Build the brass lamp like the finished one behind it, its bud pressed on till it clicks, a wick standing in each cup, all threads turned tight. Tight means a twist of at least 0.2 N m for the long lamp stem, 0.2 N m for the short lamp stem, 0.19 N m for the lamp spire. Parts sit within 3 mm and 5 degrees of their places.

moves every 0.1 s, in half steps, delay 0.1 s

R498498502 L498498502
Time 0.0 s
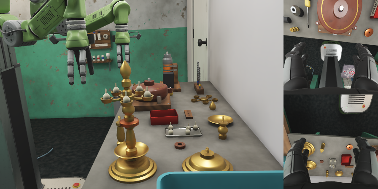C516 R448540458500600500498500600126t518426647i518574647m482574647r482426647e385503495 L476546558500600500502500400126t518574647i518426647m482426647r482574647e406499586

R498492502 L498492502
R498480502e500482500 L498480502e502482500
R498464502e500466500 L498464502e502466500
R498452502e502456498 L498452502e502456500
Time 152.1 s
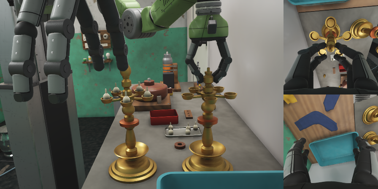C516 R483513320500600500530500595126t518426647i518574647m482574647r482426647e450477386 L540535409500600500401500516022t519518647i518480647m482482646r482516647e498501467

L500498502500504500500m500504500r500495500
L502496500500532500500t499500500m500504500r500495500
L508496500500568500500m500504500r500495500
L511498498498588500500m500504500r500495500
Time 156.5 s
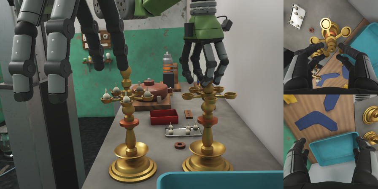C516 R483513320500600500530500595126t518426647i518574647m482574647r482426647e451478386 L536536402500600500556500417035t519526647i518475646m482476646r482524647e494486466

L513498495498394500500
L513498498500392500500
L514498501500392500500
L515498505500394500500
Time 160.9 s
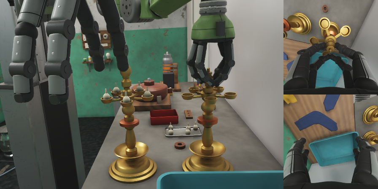C516 R483513320500600500530500595126t518426647i518574647m482574647r482426647e450478386 L540536399500600500600500507019t519516647i518481646m482494646r482504646e497488463

L482498509500592500500
L483498513500592500500
L485498515500594500500
L489498516500592500500
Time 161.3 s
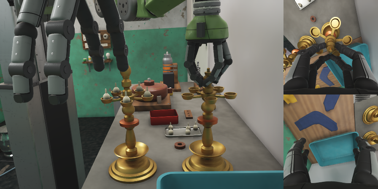C516 R483513320500600500530500595126t518426647i518574647m482574647r482426647e450478386 L537536400501600500581499441019t519517647i518482646m482494646r482504646e495487465

L490498518500592500500
L492498519500592500500
L496498520502592500500
L498498520502594500500
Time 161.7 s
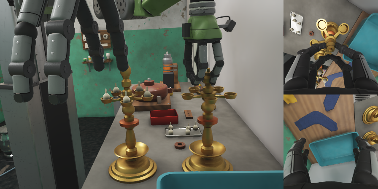C516 R483513320500600500530500595126t518426647i518574647m482574647r482426647e451478386 L535536403500600499523499403019t519517647i518482646m482494646r482504646e493485468

L502498521500592500500
L504498519500592500500
L506498520500592498500t499486494i500518493m500518490r500480489
L509498516500592498500t500494498i500508498m500508497r500491496
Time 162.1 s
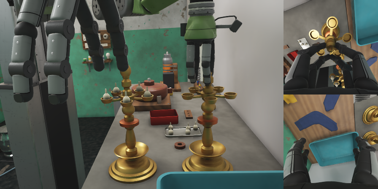C516 R483513320500600500530500595126t518426647i518574647m482574647r482426647e451478386 L535536406500600500455500411019t519517647i518482646m482494646r482504646e493482470

L509498514500588500500t500501500i500499500m500499500r500501500
L503498507500526500500i500499500
L494500499500446500500t500501500i500498500m500499500r500502500
L489500492500402500500t500501500i500498500m500498500r500502500
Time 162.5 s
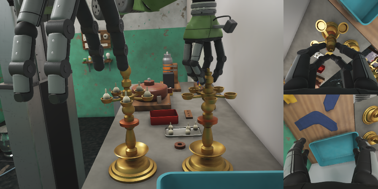C516 R483513320500600500530500595126t518426647i518574647m482574647r482426647e451478386 L537536408500600500417500444022t519519647i518481646m482492647r482505647e493480472

L490498490500392500500t500504500i500495500m500496500r500504500
L492498488500394500500t500509499i500490500m500485500r500515500
L496498487500394500500i500492500m500485500r500518500e503504484
L499498485500394500500t500504500i500496500e505498485
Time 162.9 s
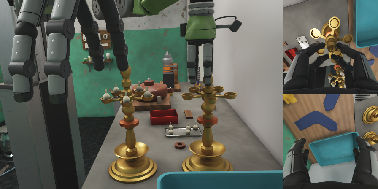C516 R483513320500600500530500595126t518426647i518574647m482574647r482426647e451478386 L535536405500600500480500402031t519523647i518476646m482487647r482510647e493484469

L500498488500394500500t499499500i500501500
L504498489500394500500t499497500i500503500
L508498489498392500500i500503500
L512498492498392500500t500498500
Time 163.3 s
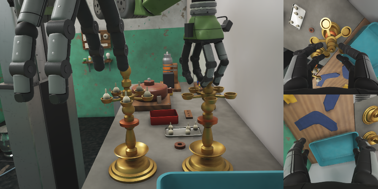C516 R483513320500600500530500595126t518426647i518574647m482574647r482426647e451478386 L536536402500600500556500417038t518527647i518473646m482475647r482525647e494485466

L513498496500394500500
L515498499500394500500i500501500
L514498501500394500500
L514498503500394500500
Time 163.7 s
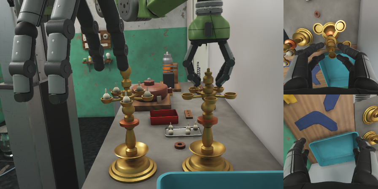C516 R483513320500600500530500595126t518426647i518574647m482574647r482426647e451478386 L539536400500600500599500484034t518525647i518475646m482475647r482525647e497487464

L513498507500394500500
L512498511498392500500
L511498515498394500500
L509500516500394500500
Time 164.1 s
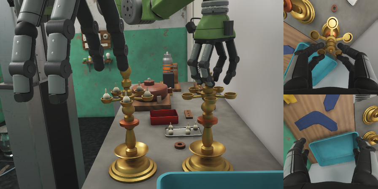C516 R483513320500600500530500595126t518426647i518574647m482574647r482426647e451478386 L542536400500600500580500560033t518525647i518475646m482475647r482525647e499490463

L507498518500394500500
L502498519500394500500
L500498518500394500500
L496500520500394500500
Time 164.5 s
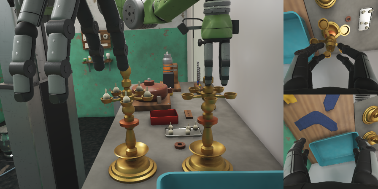C516 R483513320500600500530500595126t518426647i518574647m482574647r482426647e451478386 L544536404500600500512500599033t518525647i518475646m482475647r482525647e499494464

L492498519500394500500
L491498516500394502500
L489498514500394502500t500498500i500501500m500502500r500497500
L485500513500394500500t500495500i500505500m500505500r500494500
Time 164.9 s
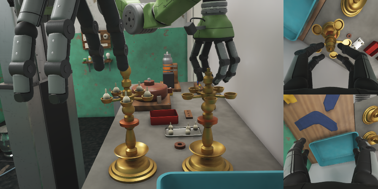C516 R483513320500600500530500595126t518426647i518574647m482574647r482426647e451478386 L543536407500600500437500577033t518525647i518475646m482475647r482525647e499498466

L484500511500396500500t500495500m500505500
L487498505500430500500t500495500m500505500r500494500
L493498503500472500500t500495500i500505500m500505500r500494500
Lt500495500m500505500r500494500
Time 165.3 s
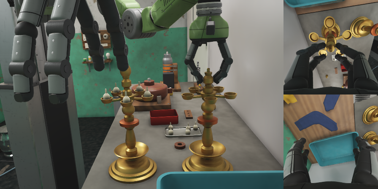C516 R483513320500600500530500595126t518426647i518574647m482574647r482426647e451478386 L540536408500600500402500518024t518520647i518479646m482480647r482520647e497501467

L499498504t500499500i500500501m500505500r500494500
Li500499500m500505500r500494500
Lm500505500r500494500
Lt500500499m500505499r500494499
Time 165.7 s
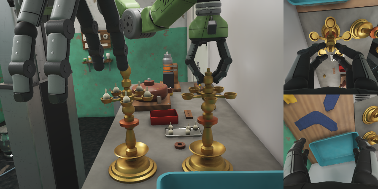C516 R483513320500600500530500595126t518426647i518574647m482574647r482426647e451478386 L540536408500600500401500516023t518518647i518480647m482485647r482513647e497501467

L499498504500504500500m500505500r500494500
L504498503500530500500m500505500r500495500
L508498500500564500500m500504500r500496500e504484499
L511498496498584500500m500505500
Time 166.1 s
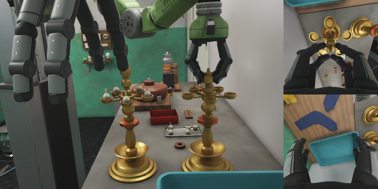C516 R483513320500600500530500595126t518426647i518574647m482574647r482426647e451478386 L540536408500600500403500526023t518519647i518479647m482491647r482506647e498501467

L509498496498590500500t500494498i500509497m500507496r500492496
L507500493500590498500t500488496i500517494m500515492r500483491
L506496491500588498500t500484494i500524490m500522487r500476486
L504496491500588500500m500521488
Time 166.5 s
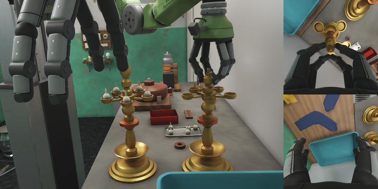C516 R483513320500600500530500595126t518426647i518574647m482574647r482426647e451478386 L543536407500600500439500579020t518517646i518481646m482493646r482505647e499497466

L502496490500588500500t500485494i500523490
L498496489498588500500
L496496489498588500500
L494496491500588500500
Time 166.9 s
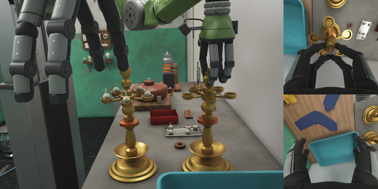C516 R483513320500600500530500595126t518426647i518574647m482574647r482426647e451478386 L544536404500600500502500600019t518517646i518481646m482494646r482504646e500494465

L492496490500590500500
L489496492500590500500
L487496493500588500500
L487496495498588500500
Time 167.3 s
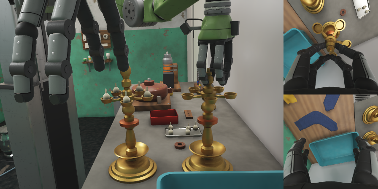C516 R483513320500600500530500595126t518426647i518574647m482574647r482426647e450478386 L543536401500600500564500577019t518517646i518481646m482494646r482504646e499491463

L484496499498588500500
L484496501500588500500
L483498503502588500500
L483498505500590500500
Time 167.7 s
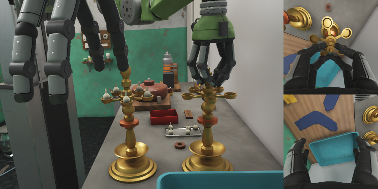C516 R483513320500600500530500595126t518426647i518574647m482574647r482426647e450478386 L540536399500600499598500521019t518517646i518482646m482494646r482504646e498490463

L482496509500590500500t500487495i500519493m500518491r500481490
L484496511500588500500t500494498i500508497m500508496r500492496
L485498511500584500500t500500499i500499500m500499500r500501500
Lt500501500i500498500
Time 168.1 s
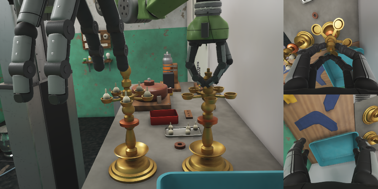C516 R483513320500600500530500595126t518426647i518574647m482574647r482426647e450478386 L537536400500600499589500455019t518518647i518482646m482493646r482504646e496488464

L499498506500496500500t500501500i500498500m500499500r500502500
L504498503500470500500t500501500i500498500m500498500r500502500
L504498499500464500500t500503500i500495500m500495500r500504500
L504498499500464500500t500509499i500491500m500485500r500514500
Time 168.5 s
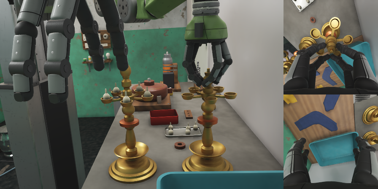C516 R483513321500600500530500595126t518426647i518574647m482574647r482426647e451478386 L537536400500600499585499447025t518520647i518480646m482491646r482507647e495488465

L504498501500464500500t500507500i500494500r500517500
L504498503500464500500t500503500i500497500m500489500
L504496503500464500500t500498500i500502500
L504498503500464500500m500497500
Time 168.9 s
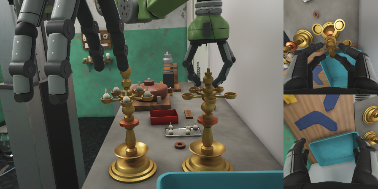C516 R483513320500600500530500595126t518426647i518574647m482574647r482426647e451478386 L538536400500600499596500472039t518528647i518473646m482478646r482521647e496489464

L504498503500464500500
L504498503500466500500r500501500
L504498501500466500500
L504500503500464500500
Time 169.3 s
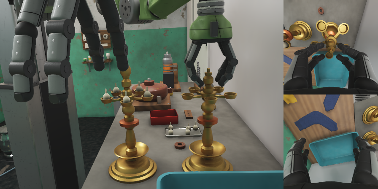C516 R483513320500600500530500595126t518426647i518574647m482574647r482426647e451478386 L539536400500600500600500498034t518525646i518475646m482475646r482524647e497489463

L503498505500464500500
L503498505500464500500
L505498505498466500500
L505498505498466500500
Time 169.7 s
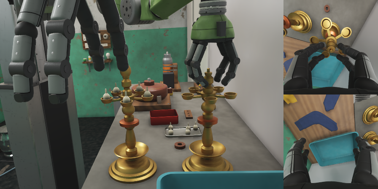C516 R483513320500600500530500595126t518426647i518574647m482574647r482426647e451478386 L540536400500600500597500526034t518525646i518475646m482475646r482525647e498490463

L503498505500464500500t500499500i500501500m500501500r500498500
L503498505500464500500
L503498507500466500500t500494499i500508498m500508498r500491498
L501498504500478500500t500497500i500503500m500503500r500497500
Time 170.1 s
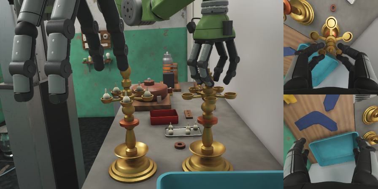C516 R483513320500600500530500595126t518426647i518574647m482574647r482426647e451478386 L542536400500600500586500550033t518525646i518476646m482475646r482524647e499491463

L499498504500492500500t500496499i500505499m500505499r500494498
Lt500492498i500512497m500512497r500488496
Lt500485495i500522492m500521493r500479492
Lt500503501i500498501m500498502r500503502
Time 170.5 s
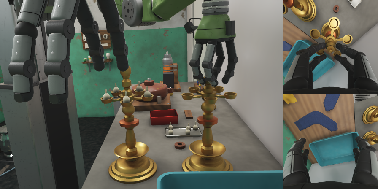C516 R483513320500600500530500595126t518426647i518574647m482574647r482426647e451478386 L542536400500600500581500559022t518519645i518481646m482482645r482516645e499491463

Li500496501m500496503r500504504
Lm500497504r500504505
Lm500502502r500499502
Lr500496500
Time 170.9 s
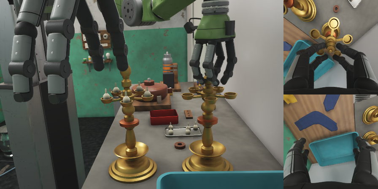C516 R483513320500600500530500595126t518426647i518574647m482574647r482426647e451478386 L542536401500600500581500559026t518522646i518479646m482485646r482514646e499491463

Lm500505500r500495500
Lm500506500r500495500
Lm500506500r500495500
Lm500503500r500497500
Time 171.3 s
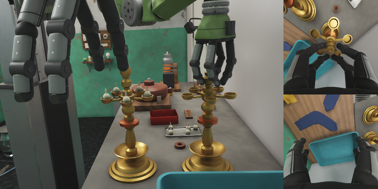C516 R483513320500600500530500595126t518426647i518574647m482574647r482426647e451478386 L542536401500600500581500559028t518522646i518478646m482491647r482509647e499491463

Lt500484495i500522492m500521489r500479489
Lt500499500i500501500m500503499r500498499
Lt500500501i500498501r500498500
Lt500484493i500525489m500527484r500474484
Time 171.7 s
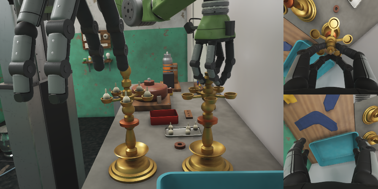C516 R483513320500600500530500595126t518426647i518574647m482574647r482426647e451478386 L542536401500600500581500559022t518519646i518481646m482494647r482506647e499491463

Lt500466480i500547468m500546460r500454460
L500498502500502500500t501458468i500556449m500553439r500447439
L496498501500530500500t500459470i500554451m500552441r500448441
L490500498500564500500i500555452r500448442
